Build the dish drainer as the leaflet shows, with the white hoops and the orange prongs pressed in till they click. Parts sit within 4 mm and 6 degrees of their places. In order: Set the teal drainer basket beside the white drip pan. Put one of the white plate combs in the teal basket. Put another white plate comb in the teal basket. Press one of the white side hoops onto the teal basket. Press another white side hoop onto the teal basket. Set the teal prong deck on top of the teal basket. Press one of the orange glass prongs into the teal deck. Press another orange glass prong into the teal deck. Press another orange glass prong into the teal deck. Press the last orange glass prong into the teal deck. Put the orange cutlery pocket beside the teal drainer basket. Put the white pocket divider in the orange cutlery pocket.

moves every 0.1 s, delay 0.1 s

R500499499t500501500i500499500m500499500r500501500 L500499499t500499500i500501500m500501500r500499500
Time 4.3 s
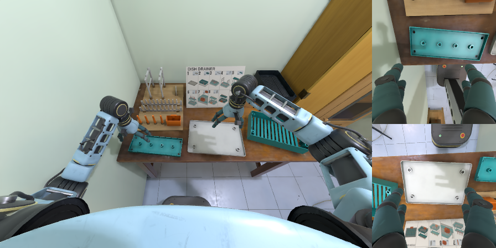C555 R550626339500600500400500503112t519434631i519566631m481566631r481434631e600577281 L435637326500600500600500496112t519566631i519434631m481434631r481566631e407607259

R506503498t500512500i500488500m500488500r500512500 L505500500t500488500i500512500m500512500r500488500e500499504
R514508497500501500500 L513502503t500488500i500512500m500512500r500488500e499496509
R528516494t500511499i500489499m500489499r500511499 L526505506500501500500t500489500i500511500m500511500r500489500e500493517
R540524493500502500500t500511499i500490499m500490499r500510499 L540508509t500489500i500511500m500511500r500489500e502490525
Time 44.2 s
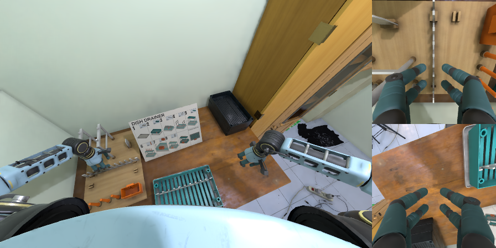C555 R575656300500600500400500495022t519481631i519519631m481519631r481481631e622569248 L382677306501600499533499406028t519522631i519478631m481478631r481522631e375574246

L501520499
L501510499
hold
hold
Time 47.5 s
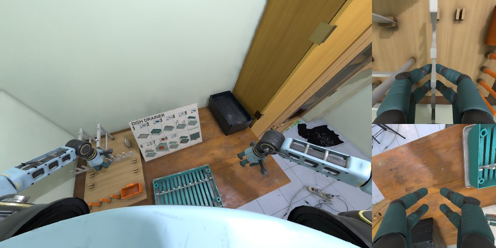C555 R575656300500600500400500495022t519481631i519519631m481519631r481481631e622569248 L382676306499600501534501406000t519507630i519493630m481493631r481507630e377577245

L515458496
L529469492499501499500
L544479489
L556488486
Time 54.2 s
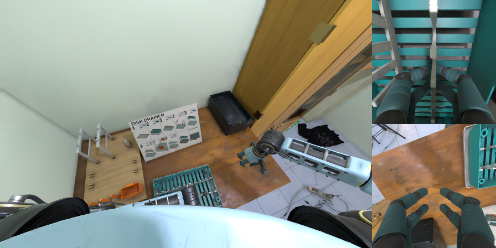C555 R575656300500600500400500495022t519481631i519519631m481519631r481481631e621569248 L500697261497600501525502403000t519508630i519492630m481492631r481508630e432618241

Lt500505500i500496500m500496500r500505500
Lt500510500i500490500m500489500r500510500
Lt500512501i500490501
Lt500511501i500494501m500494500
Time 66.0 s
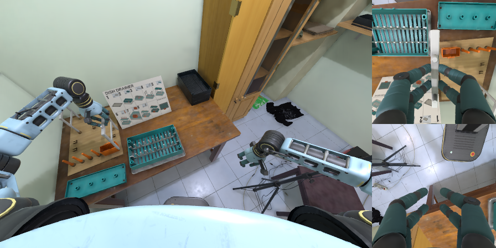C555 R575656300500600500400500495022t519481631i519519631m481519631r481481631e622569247 L392629344500600500406500467006t519513629i519490630m481491631r481513630e381572267

L512498499
L524498501
L539498503
L551498505
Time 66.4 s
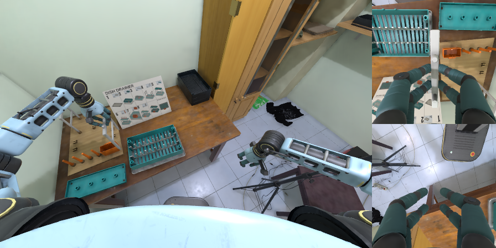C555 R575656300500600500400500495022t519481631i519519631m481519631r481481631e622569248 L395629344500600500406500466006t519513629i519490630m481491631r481513630e382572268

L559498505
L563498505
L565497505
L565497505
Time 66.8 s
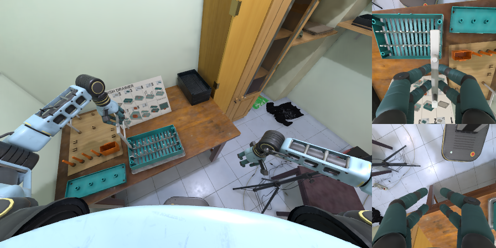C555 R575656300500600500400500495022t519481631i519519631m481519631r481481631e622569248 L413629346499600500406499467006t519513629i519490630m481491631r481513630e387577274

L565497506
L565497506501500499500
L565497506
L565497505
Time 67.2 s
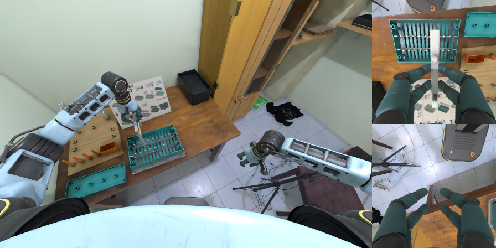C555 R575656300500600500400500495022t519481631i519519631m481519631r481481631e622569248 L434628348499600500406499466006t519513629i519490630m481491631r481513630e396581282

L565497505
L564497505500500499500
L564497505
L562498505
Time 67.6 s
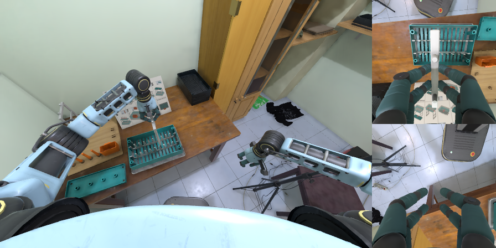C555 R575656300500600500400500495022t519481631i519519631m481519631r481481631e621569247 L456628350500600501406500466006t519513629i519490630m481491631r481513630e409584290

L556501505
L547505505
L534513503
L521519501
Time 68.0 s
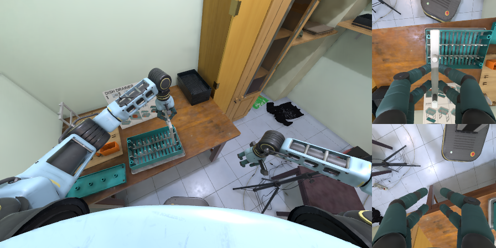C555 R575656300500600500400500495022t519481631i519519631m481519631r481481631e621569247 L475628352500600500406500466006t519513629i519490630m481491631r481513630e424584296

L510523500
L503522499
L500515499
Lt500469481m500545455
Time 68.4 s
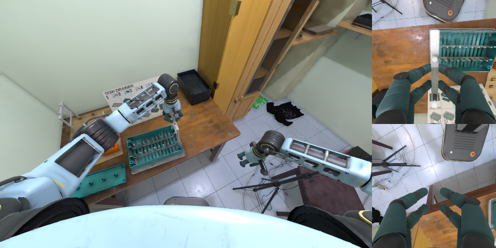C555 R575656300500600500400500495022t519481631i519519631m481519631r481481631e621569247 L481635353500600500406500466006t519513629i519490630m481491631r481513630e429585296

hold
hold
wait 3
L497499499
hold
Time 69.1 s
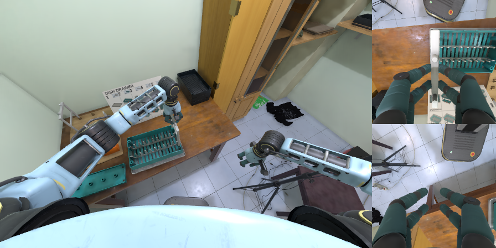C555 R575656300500600500400500495022t519481631i519519631m481519631r481481631e621569247 L481637353500600501406500466006t519513629i519490630m481491631r481513630e429586296

hold
hold
hold
L499506499
L499512499
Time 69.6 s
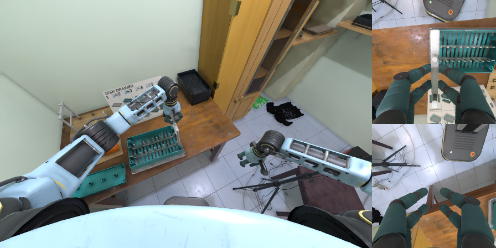C555 R575656300500600500400500495022t519481631i519519631m481519631r481481631e621569247 L481637353500600501406500466006t519513629i519490630m481491631r481513630e429586296

L499515499
L499514500
L499509499
hold
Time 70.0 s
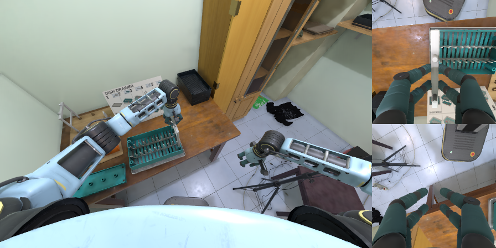C555 R575656300500600500400500495022t519481631i519519631m481519631r481481631e621569247 L481641353500600501406500466006t519513629i519490630m481491631r481513630e430587295

hold
hold
hold
L499503499
L499506499
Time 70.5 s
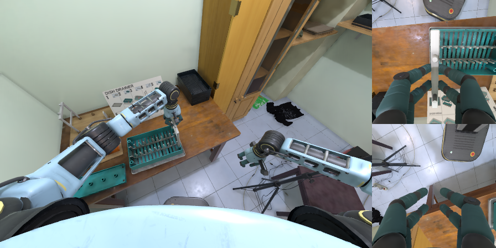C555 R575656300500600500400500495022t519481631i519519631m481519631r481481631e621569247 L481643353500600501406500466006t519513629i519490630m481491631r481513630e430588295

L499508499
L498508499
L498508499
L498509499
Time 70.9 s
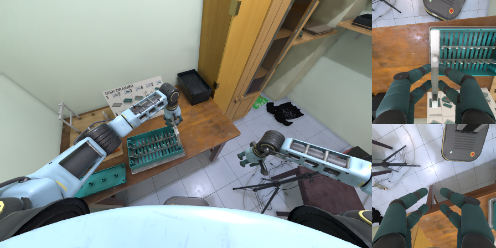C555 R575656300500600500400500495022t519481631i519519631m481519631r481481631e621569247 L481645353500600501406501467006t519513629i519490630m481491631r481513630e430588295

L498511499
L498513499500500500500t500470482r500454457
L498513499t500468478m500544457r500455460
L498514499
